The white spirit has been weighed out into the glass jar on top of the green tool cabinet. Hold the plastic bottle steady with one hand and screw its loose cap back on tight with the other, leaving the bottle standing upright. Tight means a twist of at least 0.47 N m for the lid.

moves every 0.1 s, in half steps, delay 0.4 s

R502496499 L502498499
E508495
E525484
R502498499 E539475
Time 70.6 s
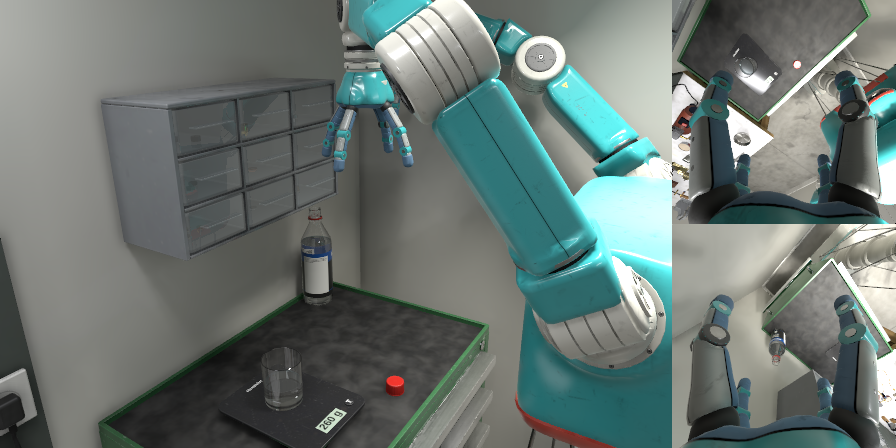C520 R541542557500600500444500417126t500427623i572500623m500572623r428500623e601519530 L511545454500600501555499583126t500573623i573500623m500427623r427500623e527508385

E538475
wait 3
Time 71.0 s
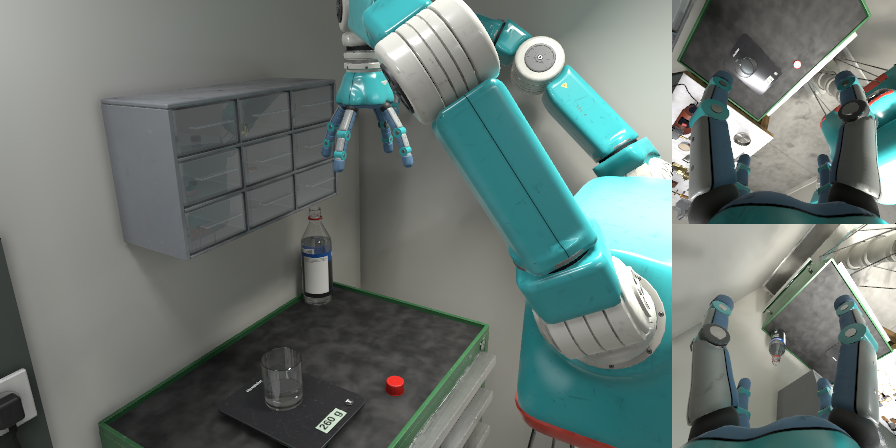C520 R541542557500600500444500417126t500427623i572500623m500572623r428500623e601519530 L511545454500600501555499583126t500573623i573500623m500427623r427500623e527508385

hold
hold
hold
hold
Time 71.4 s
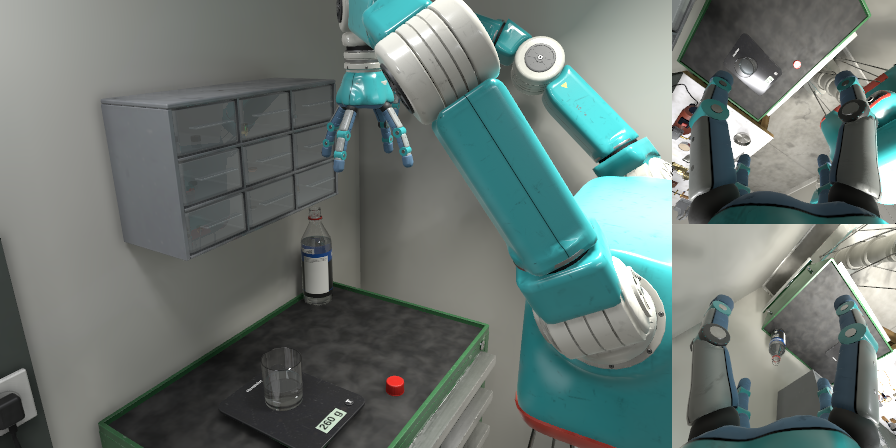C520 R541542557500600500444500417126t500427623i572500623m500572623r428500623e601519530 L511545454500600501555499583126t500573623i573500623m500427623r427500623e526508385

R492506475497496504500 L504510494500490500500t500492500i491500500m500509500r509500500
R479518448495494507500e525486510 L504526489498480501500t500488500i488500500m500512500r512500500
R469524426492492511500e526490512 L504538485498472501500t500489500i489500500m500511500r511500500
R462528416491488513500 L505546487500468500500t500491499i490500499m500510499r510500499
R458532409489486514500 L505550487500464500500t500494500i489500500m500511500r511500500
R459534406489488514500 L504552485500462500500t500495500i489500500m500511500r511500500
R459534406489488514500 L505552487500462500500t500495500i488500500m500512500r512500500e488508484
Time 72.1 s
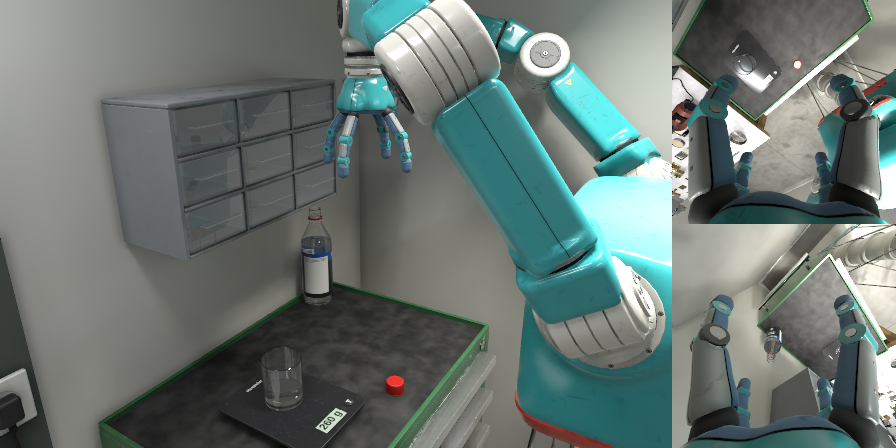C520 R538544552498600498446497416126t500427623i572500623m500572623r428500623e603517531 L512548453500600500549500587117t500566624i565500624m500435624r435500624e526508383

R458536409487486515500 L506552490500464500500t500494500i488500500m500512500r512500500e485510487
R456542410486484518500 L505552491500464500500t500492500i488500500m500512500r512500500
R456546414486484518500 L505550491500462500500t500491500i489500500m500511500r511500500
R458550418485484519500 L508550494500462500500t500491500i495500500m500505500r505500500e488510494
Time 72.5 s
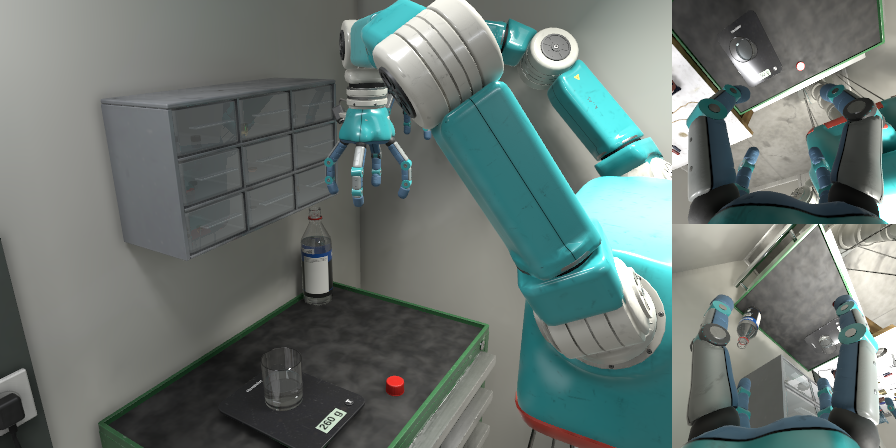C520 R529552533488599490455486412126t500427623i572500623m500572623r428500623e606516530 L512559450500600500525500597095t500556623i553500623m500447623r447500623e526508380

R457554421484482521500 L508550494501464502500t500492500i496500500m500504500r504500500e484512499
R456560428482480522500 L506552495500464500500t500496500
R458566436483478524500 L507552497500462500500t500492498i485500496m500515496r515500496
R465570455481478525500 L509550500500464500500t500497500i499500500m500501500r501500500
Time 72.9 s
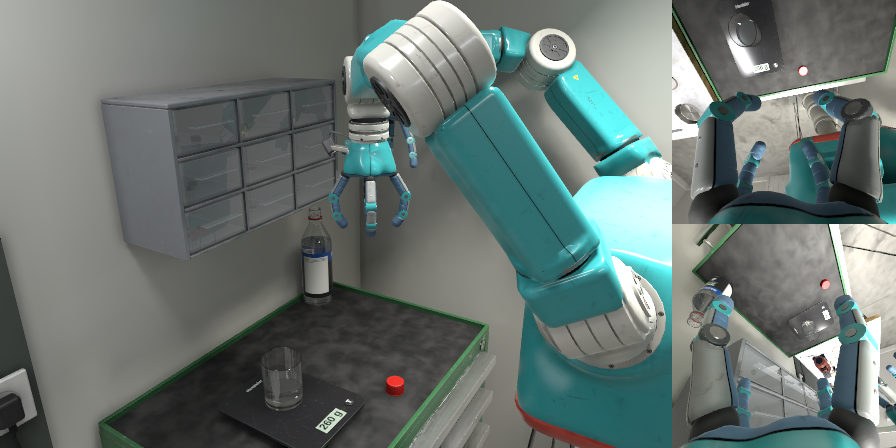C520 R519561513479595479468473409126t500427623i572500623m500572623r428500623e603517529 L513571449500600500497500600073t500547623i539500623m500461623r461500623e524509378

R470570470483478524500 L509548500500464500500t500495500e488510512
R477562485492482524500 L510550502500462500500t500498501e485512516
R482552495505490524500 L510550502500462500500
R489540501517496525500 L512550501501464502500i501500500m500499500r499500500
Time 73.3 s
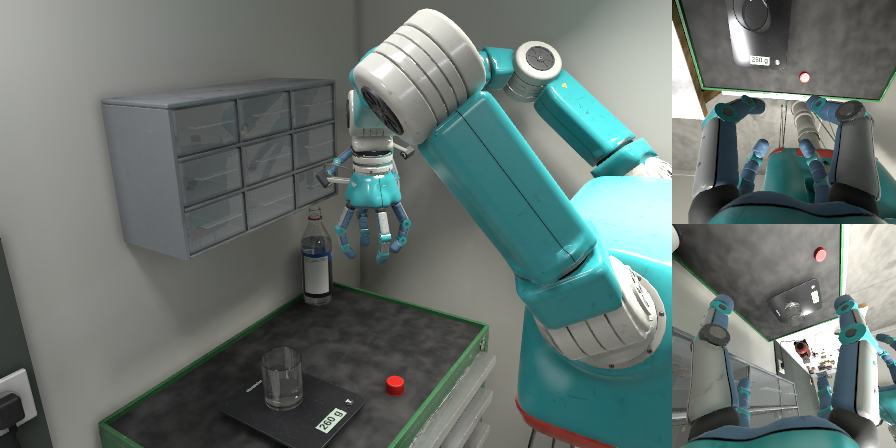C520 R510575497468587463487458410126t500427623i572500623m500572623r428500623e597523532 L514583448500600500469500595059t500539623i533500623m500467623r467500623e521511378

R498532505526500525500 L512548503501464502500
R500530509530502525500 L512548506500462500500e491510531
R497534512532504525500 L511550508500462500500e487516533
R496534515529504524500 L511550508500464500500
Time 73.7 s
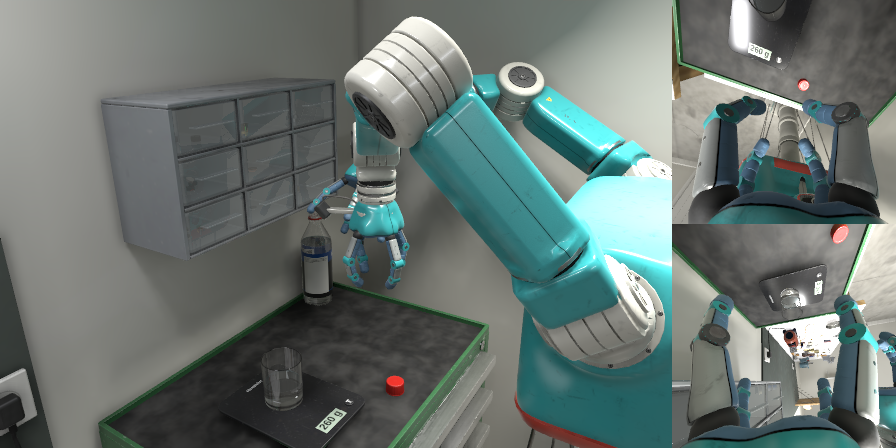C520 R503589493459579454507452412126t500427623i572500623m500572623r428500623e594532538 L516595448501600500444500583056t500535623i534500623m500466623r466500623e520512382

R498532519529502524500 L512548510500464500500
R502532523530502525500 L514548511501462502500
R503532525527504524500 L514548511501464502500
R502526523524504522500e479484392 L512540510500470500500
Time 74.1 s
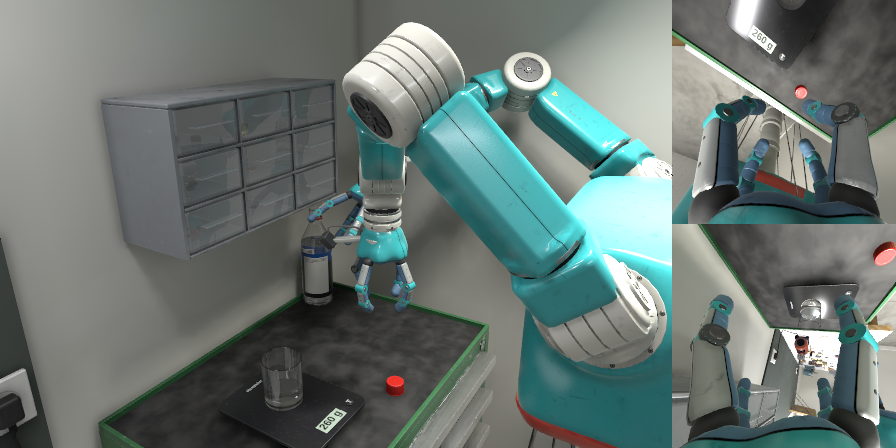C520 R502596495444577471513473405126t500427623i572500623m500572623r428500623e595526533 L518606450500600500423500564056t500535623i535500623m500465623r465500623e518514389

R502520521519502517500e483500442 L507532510500474500500
R501518524519502515500e485510483 L508528512500476500500
R504524531522502518500e482518504 L511534514500474500500
R507534537526502521500e477528516 L511542514500468500500
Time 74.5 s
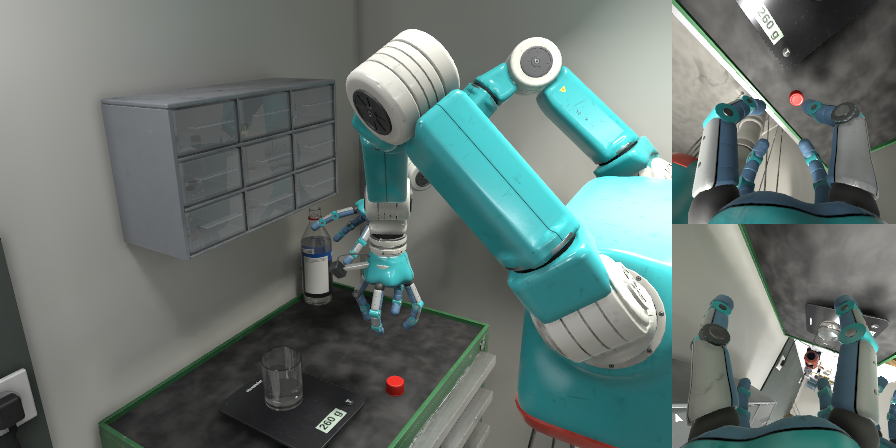C520 R502604501430570487514496401126t500427623i572500623m500572623r428500623e592518513 L520617453500600500409500541056t500535623i535500623m500465623r465500623e520515399

R508536543529502524500e474536528 L513546518500464500500
R508538549530504525500e474544537 L514548520500462500500
R511536555530504525500e474552546 L514546520501466502500
R510536557530502525500e475560559 L513542518501468502500
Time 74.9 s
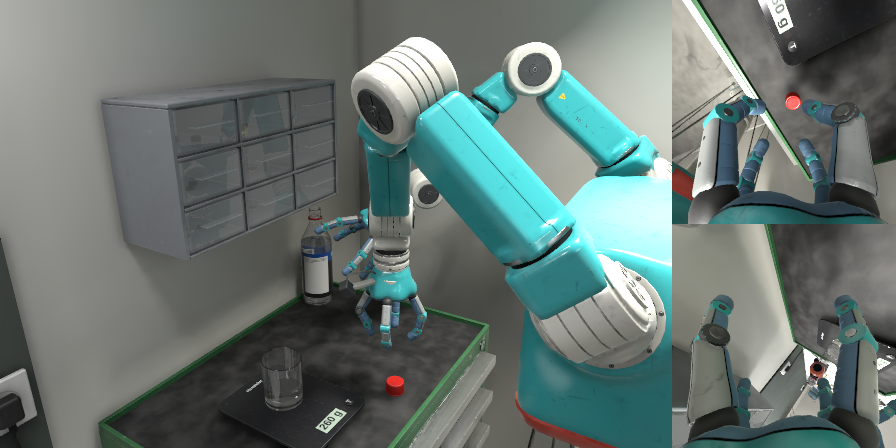C520 R502609507421561499512513402126t500427623i572500623m500572623r428500623e589520506 L522625455500600500402500522056t500535623i535500623m500465623r465500623e521517408

R512536561530502525500e480570568 L511532514500474500500
R513538563530504525500e486578571 L510522511500482500500
R513538567530504525500e493584577 L505512506500488500500
R514538571529502524500e503588579
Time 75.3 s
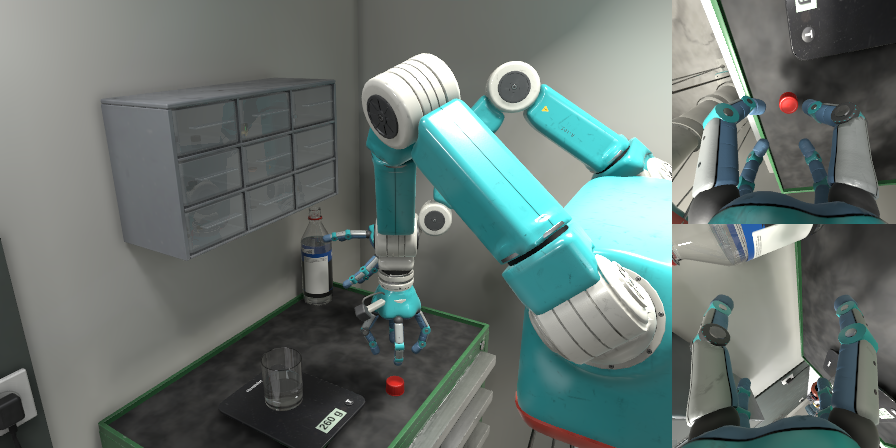C520 R503618518412545512505536407126t500427623i572500623m500572623r428500623e583529514 L525636460500600500400500495056t500535623i535500623m500465623r465500623e525522420

R516536570527502524500e507590570
R516532565525502524500e514584560
R513526554520502519500e517570549
R510520539515502513500e520554541
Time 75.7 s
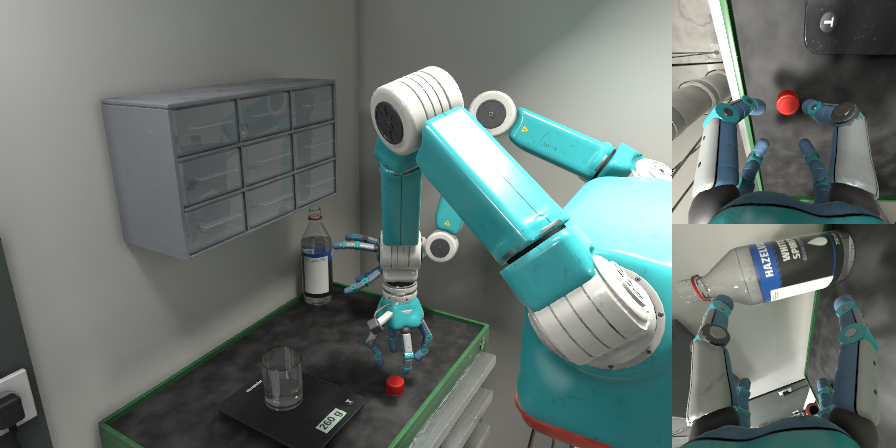C520 R505625530406527521497554416126t500427623i572500623m500572623r428500623e580545529 L526641462500600500402500481056t500535623i535500623m500465623r465500623e528525427

R507508523510500506500e515532526
R504500509504500503500
hold
hold
